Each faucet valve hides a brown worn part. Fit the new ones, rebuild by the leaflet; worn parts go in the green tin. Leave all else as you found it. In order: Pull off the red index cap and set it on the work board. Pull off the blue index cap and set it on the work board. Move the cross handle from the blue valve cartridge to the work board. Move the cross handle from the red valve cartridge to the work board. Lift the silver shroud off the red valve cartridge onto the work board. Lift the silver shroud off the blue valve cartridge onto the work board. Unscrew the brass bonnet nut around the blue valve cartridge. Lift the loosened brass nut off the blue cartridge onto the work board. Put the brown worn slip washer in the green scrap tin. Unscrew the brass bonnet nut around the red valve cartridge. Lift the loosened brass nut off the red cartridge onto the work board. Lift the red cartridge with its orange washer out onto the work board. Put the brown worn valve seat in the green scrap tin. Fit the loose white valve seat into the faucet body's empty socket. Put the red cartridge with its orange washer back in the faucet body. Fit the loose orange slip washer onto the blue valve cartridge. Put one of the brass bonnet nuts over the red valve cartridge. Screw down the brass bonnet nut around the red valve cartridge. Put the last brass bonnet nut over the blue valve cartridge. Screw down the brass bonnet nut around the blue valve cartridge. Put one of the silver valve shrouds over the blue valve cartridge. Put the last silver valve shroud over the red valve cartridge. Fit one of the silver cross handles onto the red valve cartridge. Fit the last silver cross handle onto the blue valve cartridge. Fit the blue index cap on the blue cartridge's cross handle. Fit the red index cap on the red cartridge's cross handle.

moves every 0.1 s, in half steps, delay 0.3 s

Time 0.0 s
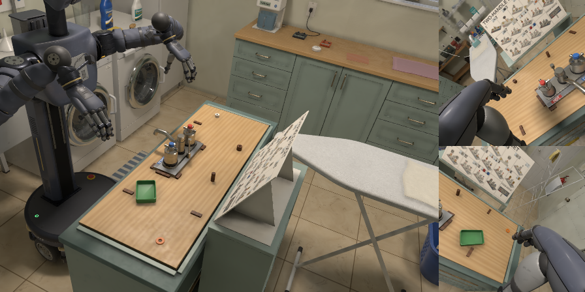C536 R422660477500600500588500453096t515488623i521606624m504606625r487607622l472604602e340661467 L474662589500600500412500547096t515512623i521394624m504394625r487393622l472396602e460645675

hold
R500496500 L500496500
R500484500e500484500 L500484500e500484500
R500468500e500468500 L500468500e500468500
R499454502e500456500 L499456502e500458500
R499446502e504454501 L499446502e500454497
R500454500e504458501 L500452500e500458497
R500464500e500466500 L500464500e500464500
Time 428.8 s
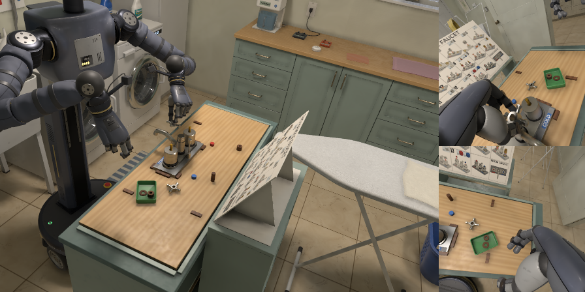C536 R442669470488588546567541438052t515512625i524579625m506579625r490540566l478538559e356648456 L476686539486596477449513585007t516469623i515439625m507455562r490457556l478458551e479674645

R522512514530520503500 L504494478485502509500
R522512514532520502500i500501500 L504494478485502509500
R521512516532520502500 L506494479484502511500
R522512514532520502500 L506494479484504511500
R522512514531520499500 L504492478483504509500
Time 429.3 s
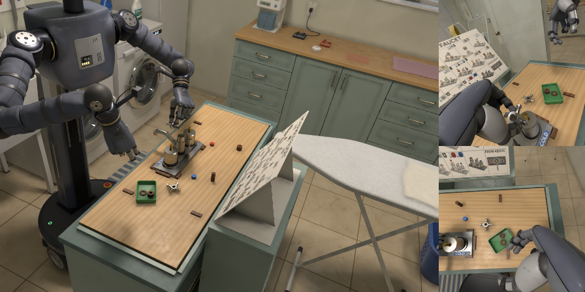C536 R448672475496569572553563443048t516515625i524578625m506578625r490541566l478538559e362652458 L477684532477590464450521584007t516469623i515439625m507455562r490457556l478458551e477677645

R521514516532520497500 L506492476484502511500
R519514517532520497500 L506494476485502509500
R521514516531520496500 L507494478485502509500t500489497
R522514517532520494500 L504494478484504511500
R521514519531520493500 L504494478484504511500
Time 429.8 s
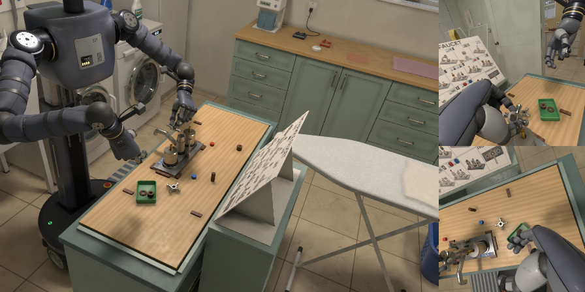C536 R455674480511545589544578455048t516515625i524578625m506578625r490541566l478538559e362659460 L478682525468582452450528582007t516469623i515439625m507455562r490457556l478458551e475680643

R521514519531518493500 L506496479485502509500
R519514517530518490500 L506494479485502509500
R519514517530520490500 L504494478484502511500
R518514519529520489500 L504494478487502510500
R518512519527518488500 L506494479487502510500
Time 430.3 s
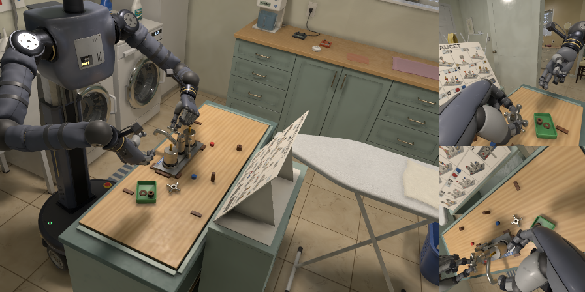C536 R461677485529518594542586471048t516515625i524578625m506578625r490541566l478538559e360667463 L479680519459571443450535579007t515469624i516439625m507455562r490457556l478458551e473683640

R520514520527518488500 L506494479485502509500
R521514519526518490500 L505496481487504510500
R518512519524518488500 L505496481487504510500
R517510518524516486500 L505496481488502509500
R517512518524516486500 L505496481488500509500
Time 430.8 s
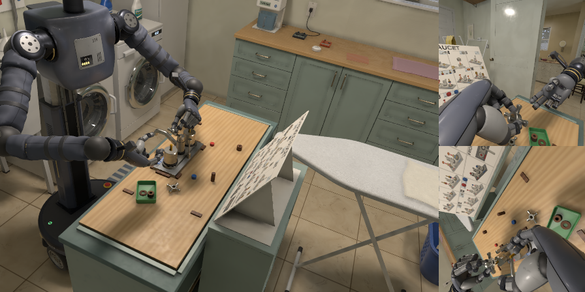C536 R467679490545490589547587485048t516515625i524578625m506578625r490541566l478538559e356677469 L480678513451559436448539576007t515469624i516439625m507455562r490457556l478458551e472686635

R518512516523516487500 L505494481488502509500t501491498i501509497
R518512516521516486500 L503496482488502509500t501495499i501505498
R517510518518516486500 L503496482488502509500t501496499i501504499m500500502r500501501l500500501
R513510515517514488500 L504496485491502508500m500500503r500501502
R508506509512508491500 L502496491i500504499l501501502
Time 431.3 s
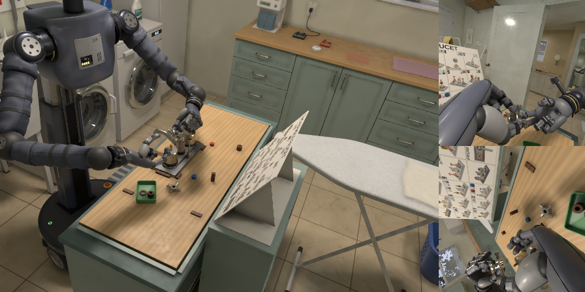C536 R472681493554469579556583495048t516515625i524578625m506578625r490541566l478538559e354685475 L482677508446549432447543573008t515470624i515439625m507455562r490457556l478458551e469688631

hold
R500500500500502500500
hold
hold
R509498507501496498500t500501500i500499500m500499500
